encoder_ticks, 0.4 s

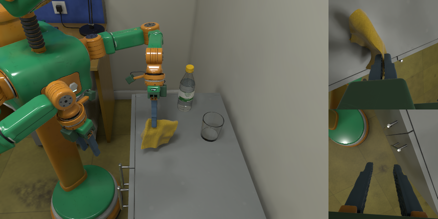R joints 94 30 -72 110 -81 100 -23, 328 -56 142, 3 14 -99, 97 24 6, 36. L joints 99 71 -89 121 95 -70 89, 381 169 118, 31 -32 -89, 55 -71 45, 3. Torso joints 726. Camera 761 -264 738, -45 57 -69, 76 65 5
3114,2392,1231,3297,1130,3181,1790,36,3174,2852,1031,3420,3127,1256,3061,3,726

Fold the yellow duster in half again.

3115,2392,1231,3296,1131,3181,1790,36,3234,2768,1010,3306,3172,1233,3033,0,726
